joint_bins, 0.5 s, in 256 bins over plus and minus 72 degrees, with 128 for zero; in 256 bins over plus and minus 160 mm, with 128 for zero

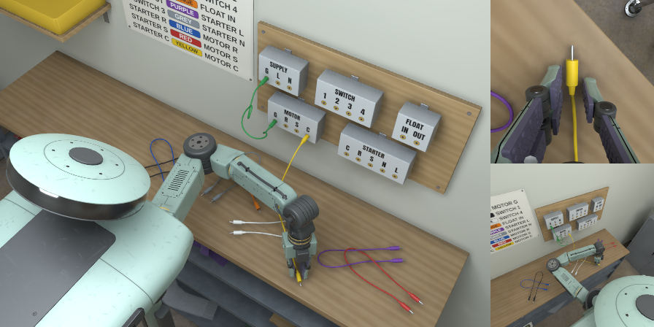R joints -22 85 83 126 -94 -93 33, 500 -275 21, -9 -8 -99, -68 73 0, 20. Torso joints 621. Base. Camera -202 -593 1410, 52 37 -77, 56 -83 -1

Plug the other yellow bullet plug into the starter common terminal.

128 128 128 128 128 128 128 0 128 128 128 128
